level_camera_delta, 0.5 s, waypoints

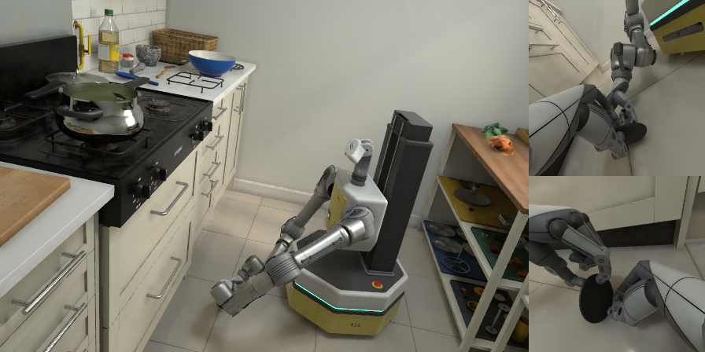R 19 1393 1620, -3 70 -72, -100 5 8, 4, tips 16 36 134, 17 65 135, 7 47 80, -11 44 71. L 20 1335 1594, 1 96 29, -4 29 -96, 13, tips 16 -30 122, 18 -72 124, 7 -47 80, -11 -43 71. Base. Camera 1408, 6 40 91, 99 -15 0

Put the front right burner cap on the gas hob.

R500500500500500500501t500500500i500500500m500500501r500500501 L499522504500500500499t500499500i500501500m500500500r500500500 B500500500
